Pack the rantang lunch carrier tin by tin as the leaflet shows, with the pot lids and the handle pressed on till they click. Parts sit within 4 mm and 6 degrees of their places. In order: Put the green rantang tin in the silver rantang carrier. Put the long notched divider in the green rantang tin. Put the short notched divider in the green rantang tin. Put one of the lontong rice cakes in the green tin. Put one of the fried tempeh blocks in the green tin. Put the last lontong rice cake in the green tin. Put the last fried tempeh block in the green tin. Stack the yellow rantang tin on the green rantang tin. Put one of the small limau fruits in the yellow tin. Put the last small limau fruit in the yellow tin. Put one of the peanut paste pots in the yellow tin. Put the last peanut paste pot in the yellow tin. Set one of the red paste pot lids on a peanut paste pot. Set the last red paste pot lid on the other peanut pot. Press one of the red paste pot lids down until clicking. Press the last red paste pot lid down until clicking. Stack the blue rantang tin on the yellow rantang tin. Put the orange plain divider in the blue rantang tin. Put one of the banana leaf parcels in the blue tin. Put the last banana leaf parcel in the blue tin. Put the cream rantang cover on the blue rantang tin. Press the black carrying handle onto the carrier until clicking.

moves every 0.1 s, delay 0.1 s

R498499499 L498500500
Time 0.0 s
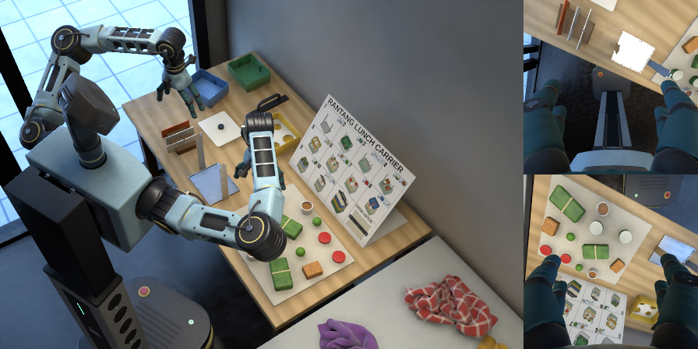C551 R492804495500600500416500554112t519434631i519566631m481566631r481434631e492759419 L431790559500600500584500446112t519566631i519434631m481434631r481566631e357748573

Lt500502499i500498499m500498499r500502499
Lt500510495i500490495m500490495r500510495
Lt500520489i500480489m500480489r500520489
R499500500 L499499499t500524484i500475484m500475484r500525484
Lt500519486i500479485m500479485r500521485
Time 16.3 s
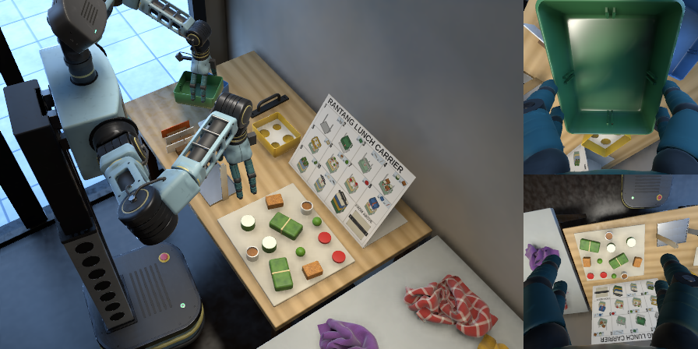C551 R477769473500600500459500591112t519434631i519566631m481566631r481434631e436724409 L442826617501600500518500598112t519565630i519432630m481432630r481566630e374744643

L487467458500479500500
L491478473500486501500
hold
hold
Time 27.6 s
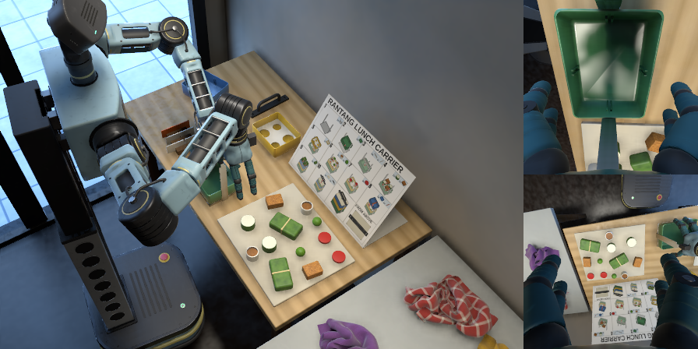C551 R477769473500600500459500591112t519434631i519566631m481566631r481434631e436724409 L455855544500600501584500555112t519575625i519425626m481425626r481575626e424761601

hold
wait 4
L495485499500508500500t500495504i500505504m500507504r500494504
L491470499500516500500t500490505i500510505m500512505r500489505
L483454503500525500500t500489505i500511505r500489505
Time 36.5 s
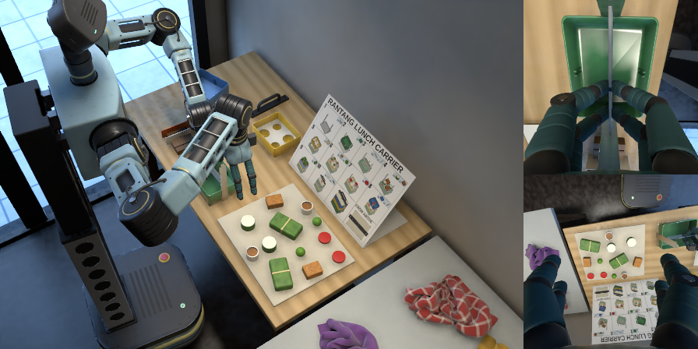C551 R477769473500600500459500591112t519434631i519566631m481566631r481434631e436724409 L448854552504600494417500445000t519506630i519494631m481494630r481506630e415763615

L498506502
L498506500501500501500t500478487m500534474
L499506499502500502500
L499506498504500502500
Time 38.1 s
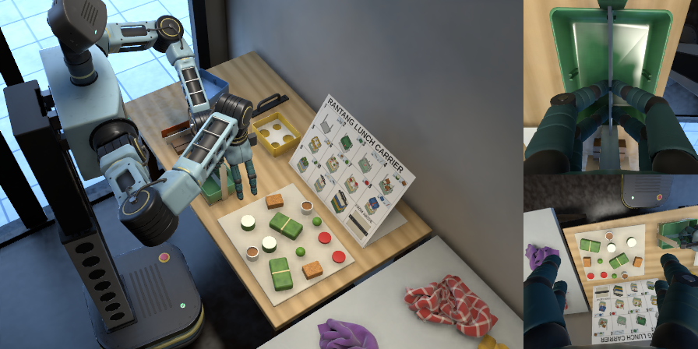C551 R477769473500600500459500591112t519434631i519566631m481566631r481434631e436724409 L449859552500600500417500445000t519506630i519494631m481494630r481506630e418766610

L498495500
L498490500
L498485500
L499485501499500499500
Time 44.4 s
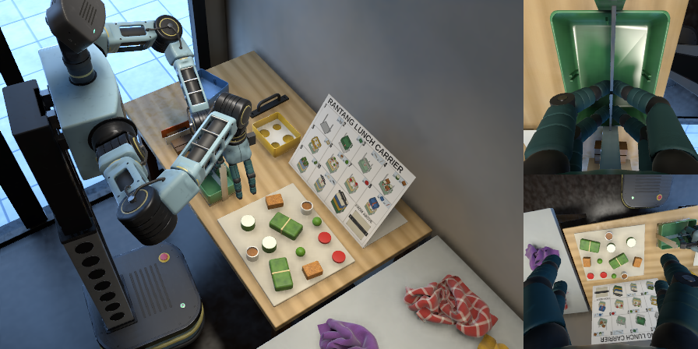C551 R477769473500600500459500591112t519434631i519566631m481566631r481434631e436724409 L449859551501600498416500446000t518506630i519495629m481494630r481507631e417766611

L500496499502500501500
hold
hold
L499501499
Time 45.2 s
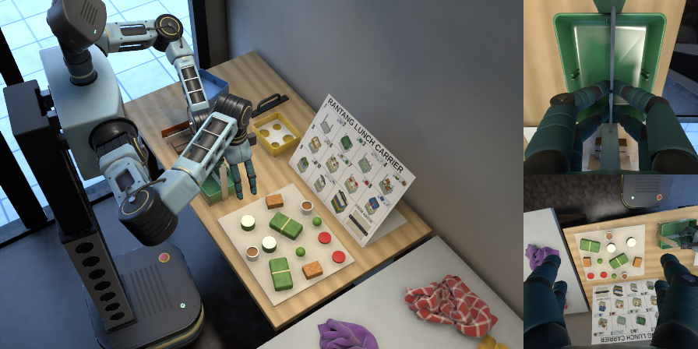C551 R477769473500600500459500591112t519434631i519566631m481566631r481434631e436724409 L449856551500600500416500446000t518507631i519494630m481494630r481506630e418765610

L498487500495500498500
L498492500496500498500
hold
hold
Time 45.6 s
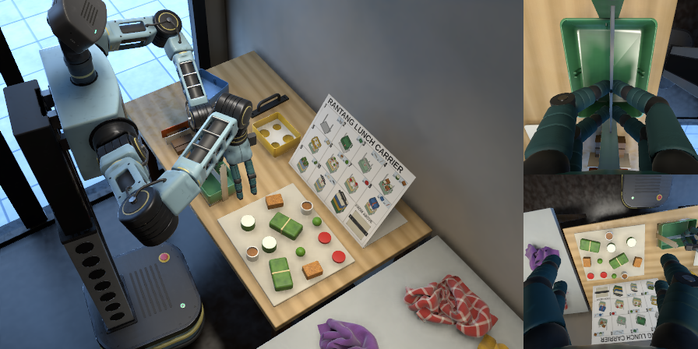C551 R477769473500600500459500591112t519434631i519566631m481566631r481434631e436724409 L449853551502600496416500446000t518506631i519494630m481494630r481506630e416763613

L500499500
hold
L499500500
L499502501499499499500
L498503502498498499500
L498505503
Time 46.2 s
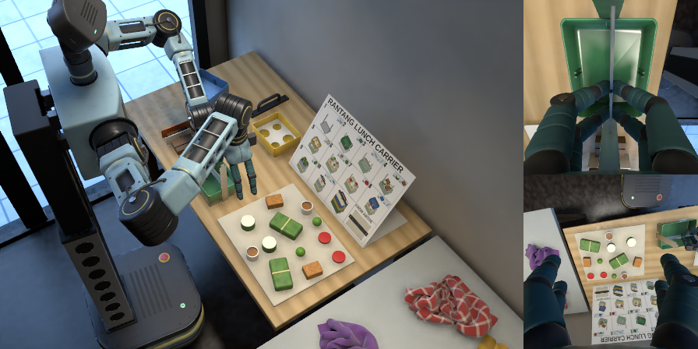C551 R477769473500600500459500591112t519434631i519566631m481566631r481434631e436724409 L449853551503600496416500446000t518506631i519494630m481494630r481506630e416763614

L498506503
L498507503
L498506502501500500500
L498506501502500501500
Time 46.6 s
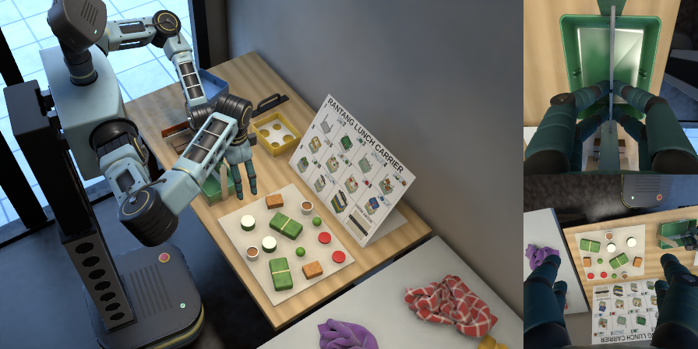C551 R477769473500600500459500591112t519434631i519566631m481566631r481434631e436724409 L449856552503600495417500445000t519506631i519494630m481494630r481506630e415765614

L499506499503500502500
L500506498504500502500
L501506498504500502500
L500506499503500502500
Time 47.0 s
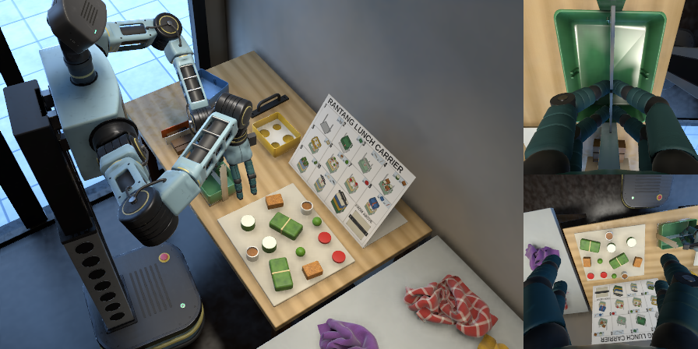C551 R477769473500600500459500591112t519434631i519566631m481566631r481434631e436724409 L449858551501600498417500445000t519506631i519494630m481494630r481506630e417766611

L499507500i500532478
L499508500502500501500
L499500500500500500500
L499498500501500501500
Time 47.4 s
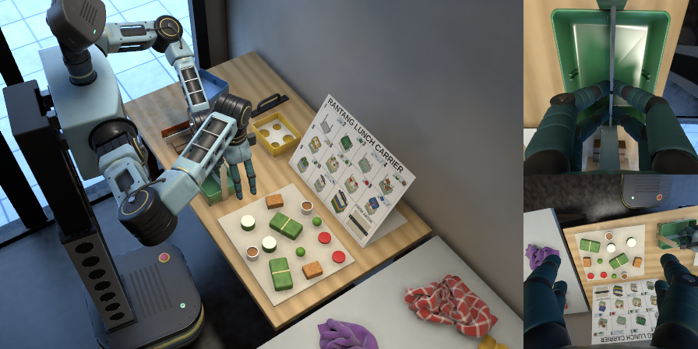C551 R477769473500600500459500591112t519434631i519566631m481566631r481434631e436724409 L449859551501600499417500445000t519506630i519495629m481494630r481506630e417766611

hold
hold
hold
hold
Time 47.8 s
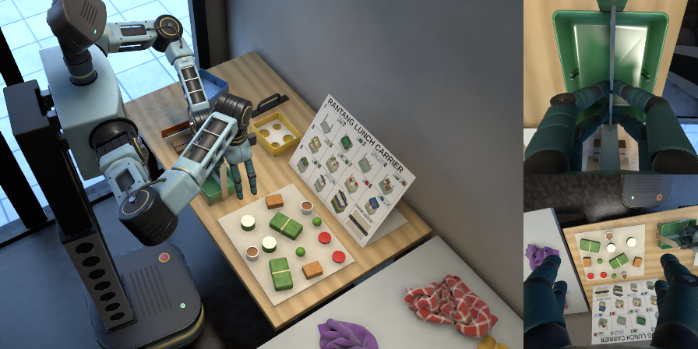C551 R477769473500600500459500591112t519434631i519566631m481566631r481434631e436724409 L449858551500600499417499445000t519506630i519495630m481494630r481506630e417766611

hold
L499501500503500501500
hold
L500501500503499501500
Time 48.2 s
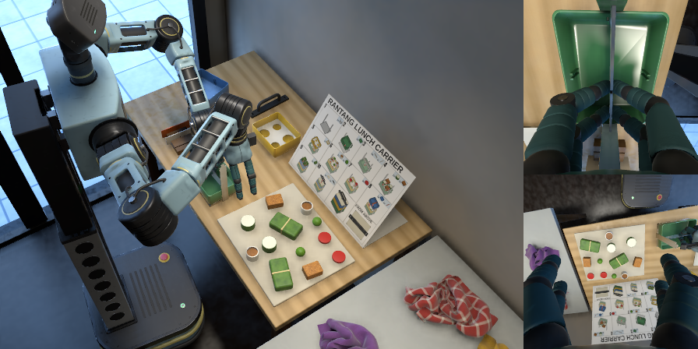C551 R477769473500600500459500591112t519434631i519566631m481566631r481434631e436724409 L449858551500600500417500445000t519506630i519495630m481494630r481506630e418766610

L500502501502498501500
L500501502502499501500
L499501503502501501500i500531479r500465471
L498501503502502501500
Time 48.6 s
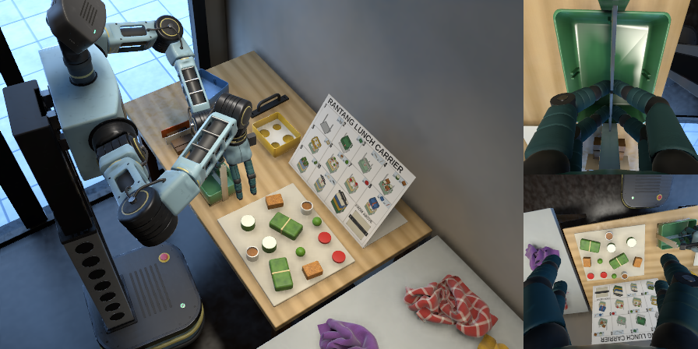C551 R477769473500600500459500591112t519434631i519566631m481566631r481434631e436724409 L449858551500600501417500444000t519507631i519495630m481494630r481506630e418766610

L497502503
L496501502
L496501502501498500500
L496501500
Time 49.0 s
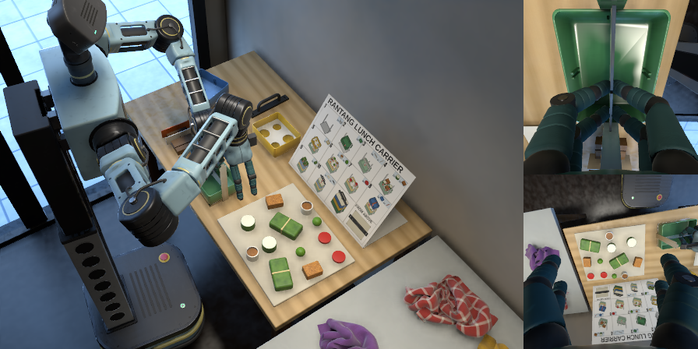C551 R477769473500600500459500591112t519434631i519566631m481566631r481434631e436724409 L449858552500600501416500445000t519506630i519495630m481494630r481506630e418765610

hold
L498501499502500501500
L499501498502502501500
L500501498
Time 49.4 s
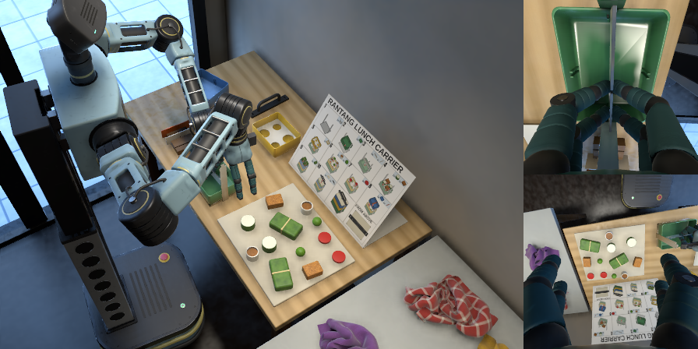C551 R477769473500600500459500591112t519434631i519566631m481566631r481434631e436724409 L449858551500600501417501445000t519506630i519494630m481494630r481506630e418765610

L500501499501500501500
L500501500
L499501502
hold
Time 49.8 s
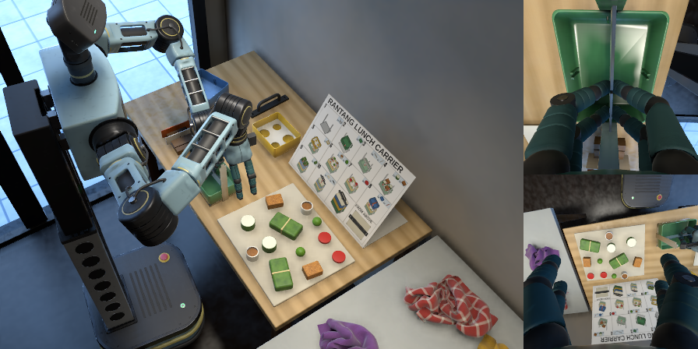C551 R477769473500600500459500591112t519434631i519566631m481566631r481434631e436724409 L449858551500600501417501445000t519506630i519495630m481494630r481506630e418766610

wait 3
L498502501
L498503501
L498504501t500478488i500530480r500464471
L498506501
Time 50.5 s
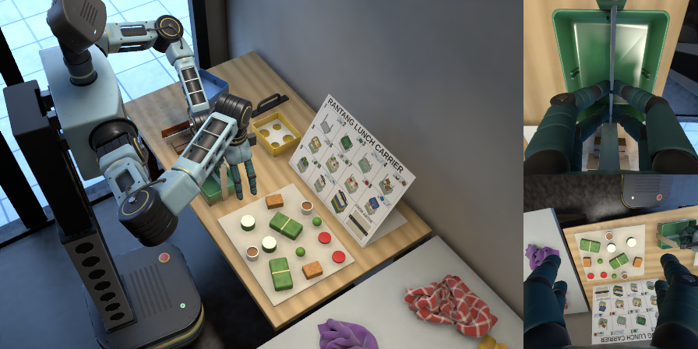C551 R477769473500600500459500591112t519434631i519566631m481566631r481434631e436724409 L449858551500600501417501445000t519506630i519495630m481494630r481506630e418766610

L498508501
L499509501
L499509501
L499510501
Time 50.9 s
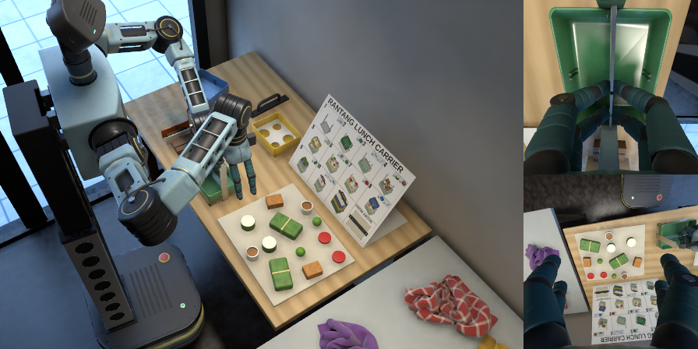C551 R477769473500600500459500591112t519434631i519566631m481566631r481434631e436724409 L449859551501600500417501445000t519506630i519495629m481494630r481506631e417767610

L499510501
L499510501
L499500500500500500500
L499499500502500501500
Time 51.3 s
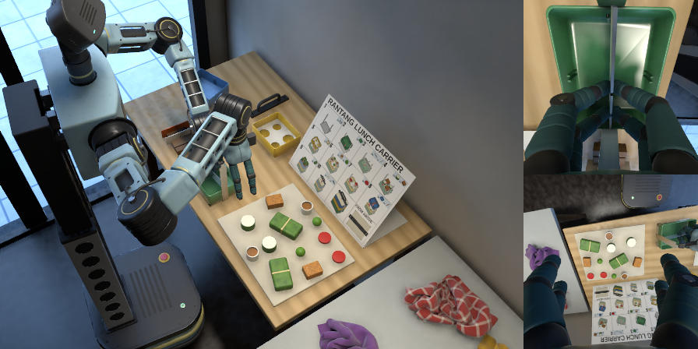C551 R477769473500600500459500591112t519434631i519566631m481566631r481434631e436724409 L449861551501600499417501445000t519506630i519495629m481494630r481506631e417767610

Lt500476485i500533476m500533476r500466474
hold
hold
hold
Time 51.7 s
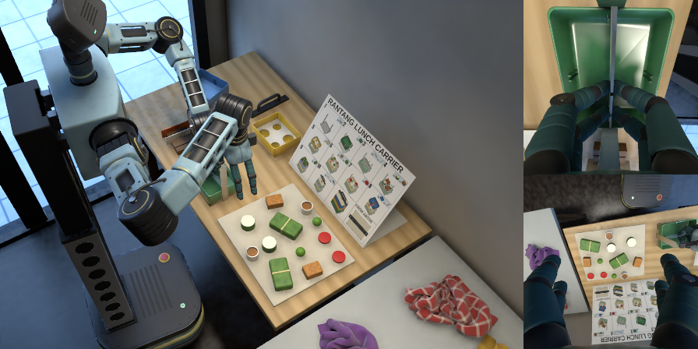C551 R477769473500600500459500591112t519434631i519566631m481566631r481434631e436724409 L449860551501600500417501445000t519506630i519495629m481494630r481506631e417767610

L499495501502500502500
L499490501
L499485501
L498483500
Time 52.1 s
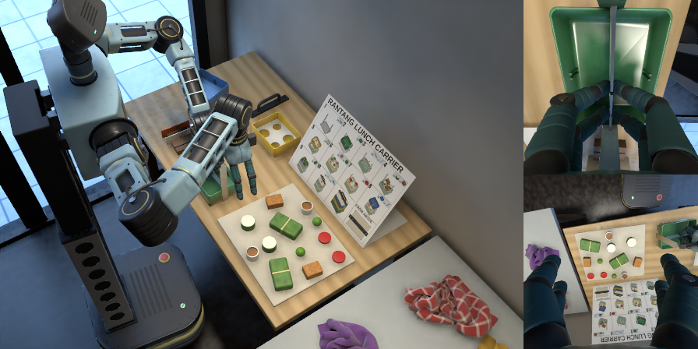C551 R477769473500600500459500591112t519434631i519566631m481566631r481434631e436724409 L449858551500600501417500445000t519506630i519494630m481494630r481506631e418766610

L498485501498500499500
L498488502495499497500
L498493502
hold
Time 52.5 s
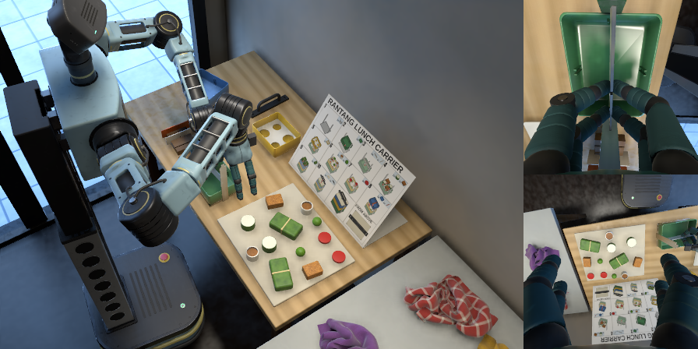C551 R477769473500600500459500591112t519434631i519566631m481566631r481434631e436724409 L449853552502600497417500444000t519506630i519494630m481494630r481506631e416763614

L499498501499500500500
hold
hold
hold
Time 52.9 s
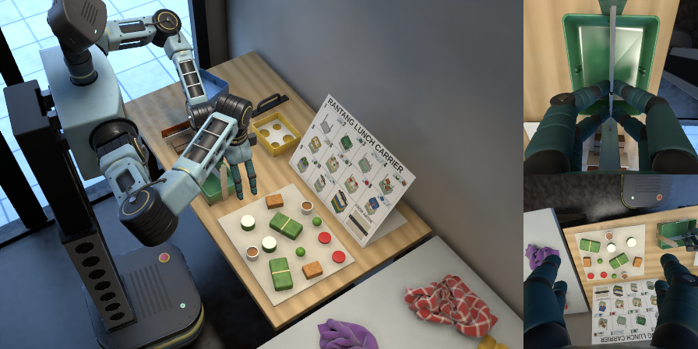C551 R477769473500600500459500591112t519434631i519566631m481566631r481434631e436724409 L449853552502600497417500444000t519506630i519494630m481494630r481506631e416763614

L498502502
L497503503499499499500
L496505504
L496505503
L497506503
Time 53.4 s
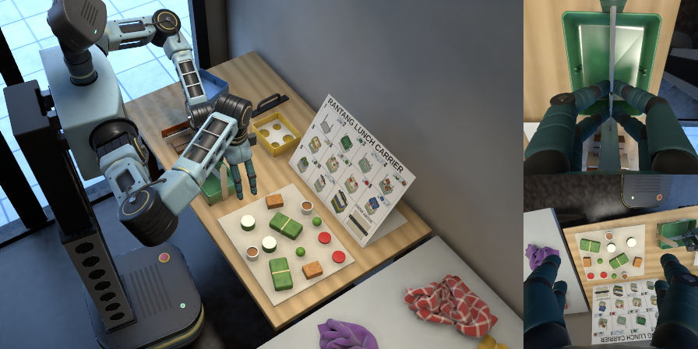C551 R477769473500600500459500591112t519434631i519566631m481566631r481434631e436724409 L448854552502600496417500444000t519506630i519494630m481494630r481506631e415764615

L497507502
L498507502501500501500
L498507502502500501500
L499507501503500502500
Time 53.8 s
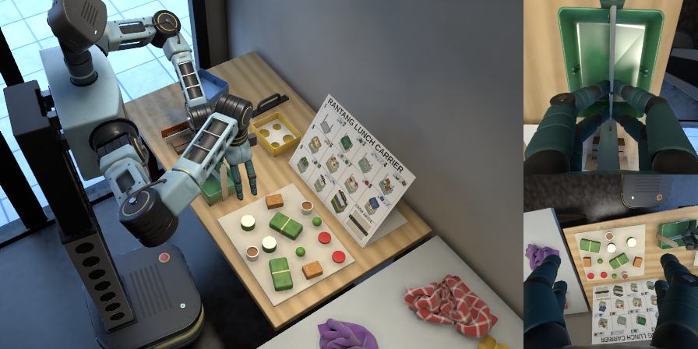C551 R477769473500600500459500591112t519434631i519566631m481566631r481434631e436724409 L448856552502600496417500444000t519506630i519494630m481494630r481506631e415765614

L499507500504500503500
L499508500504500503500
L499509501
L499499501500500500500
